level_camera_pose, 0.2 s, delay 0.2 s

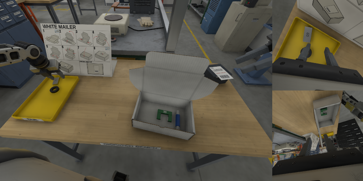R 336 209 293, -69 71 17, -24 0 -97, 41. L -448 429 479, -6 95 30, 98 0 21, 46. Base. Head 16 49. Camera 1300, 0 75 66, 100 0 0
R584552323431571517476500403041 L388607370494595530598500521046 B500500500 E500500

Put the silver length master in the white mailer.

L375609376492594533597499525046
